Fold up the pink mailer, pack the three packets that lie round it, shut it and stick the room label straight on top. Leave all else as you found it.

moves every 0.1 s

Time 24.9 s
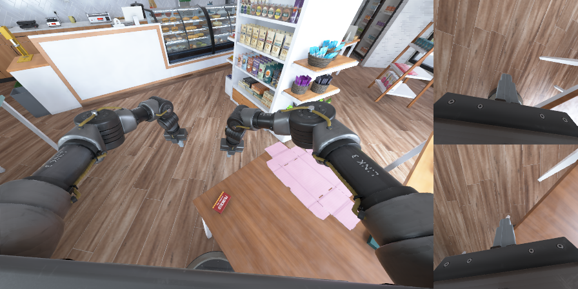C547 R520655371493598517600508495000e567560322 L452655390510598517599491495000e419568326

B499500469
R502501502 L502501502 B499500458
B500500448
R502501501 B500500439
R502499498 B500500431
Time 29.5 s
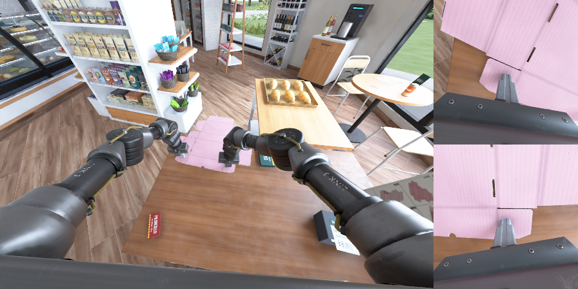C547 R517680371492598518600508496000e556579318 L450680389509598517600492496000e430584325

R502503485 L502504482
R503503477 L502504472
R504503472 L502504466
R504503470 L502504463
R503503469 L501504463
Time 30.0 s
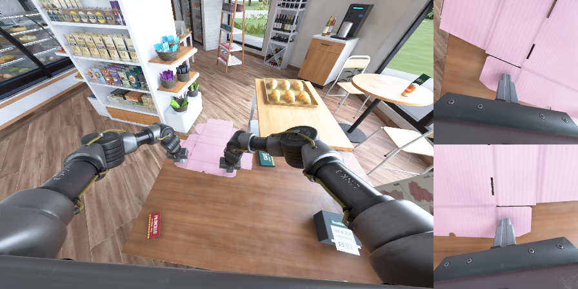C547 R519680361492598519600508496000e566578319 L451680378509598518600492496000e413584321

R503503469 L501504462
R504503469 L501504463
R504503468e515500499 L502504462
R504503470e513501499 L502504463
R504504474e510502499 L502503468
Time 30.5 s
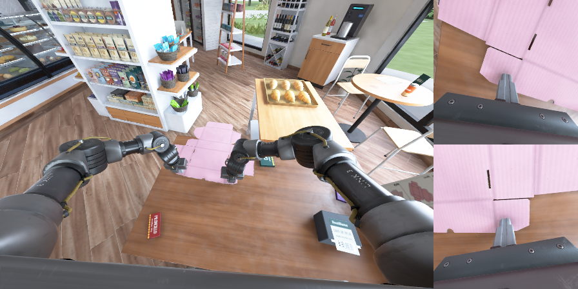C547 R520680347492598519600509496000e574578319 L452680361509598518600492496000e400586315

R503503479 L502503473
R502503485 L501503482
R502503490 L501503487
R501503494
R501503497
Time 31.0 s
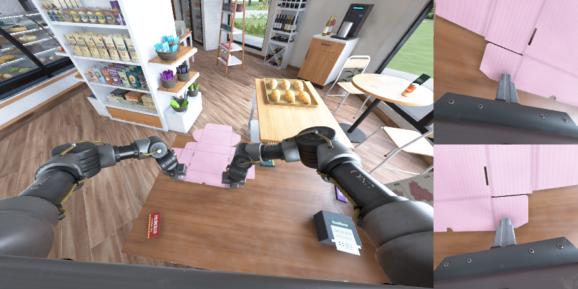C547 R521680341492598518600509496000e577578319 L452680353509598517600492496000e397587313

L500503498
hold
hold
R503491510 L500491511
R505480523 L501481524
R507478538 L503478539
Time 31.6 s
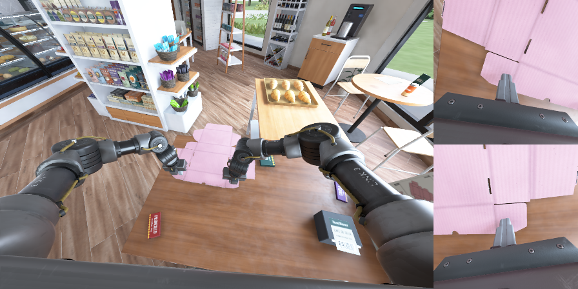C547 R523675346492598518600508496000e578575319 L453675358509598517600491496000e398585315

R508488541 L504488543
R508496544 L503496546
R507502544 L502502547
R507511541 L502511543
R506518535 L502517538
